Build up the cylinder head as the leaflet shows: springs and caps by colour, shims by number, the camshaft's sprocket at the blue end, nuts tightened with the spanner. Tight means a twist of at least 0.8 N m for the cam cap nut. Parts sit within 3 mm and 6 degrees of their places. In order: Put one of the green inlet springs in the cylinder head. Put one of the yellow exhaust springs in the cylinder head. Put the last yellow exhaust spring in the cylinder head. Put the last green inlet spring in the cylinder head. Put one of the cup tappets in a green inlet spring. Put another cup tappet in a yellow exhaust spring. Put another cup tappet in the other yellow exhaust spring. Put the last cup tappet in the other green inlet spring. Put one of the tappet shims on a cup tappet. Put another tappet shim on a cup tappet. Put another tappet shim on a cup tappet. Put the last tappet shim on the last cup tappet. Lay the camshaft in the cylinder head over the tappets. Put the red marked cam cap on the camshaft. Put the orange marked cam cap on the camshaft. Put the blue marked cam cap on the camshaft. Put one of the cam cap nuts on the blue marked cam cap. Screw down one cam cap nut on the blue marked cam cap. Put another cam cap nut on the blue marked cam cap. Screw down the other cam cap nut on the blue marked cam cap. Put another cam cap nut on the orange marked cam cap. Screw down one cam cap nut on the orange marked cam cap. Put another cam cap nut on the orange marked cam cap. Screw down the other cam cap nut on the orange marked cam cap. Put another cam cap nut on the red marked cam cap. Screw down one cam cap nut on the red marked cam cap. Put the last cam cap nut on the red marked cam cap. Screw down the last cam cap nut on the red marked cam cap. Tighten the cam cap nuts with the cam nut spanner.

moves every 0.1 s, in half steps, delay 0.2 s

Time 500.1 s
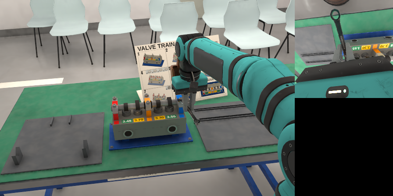C533 R531642445500600500402500480013

R482496495500530500500
R480496496500530500500
R480496497500530500500
R480496498500528502500
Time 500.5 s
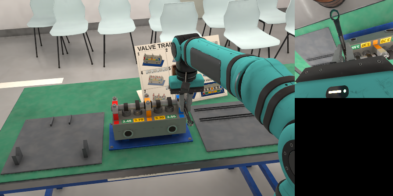C533 R528643445500600500400500497013

R484496499500520502500
hold
hold
hold
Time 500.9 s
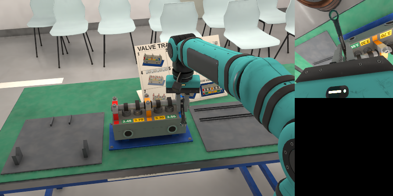C533 R525643445501600500401501511014

R502496498500492502500
R505496495500484502500
R509496491500484502500
R507496485
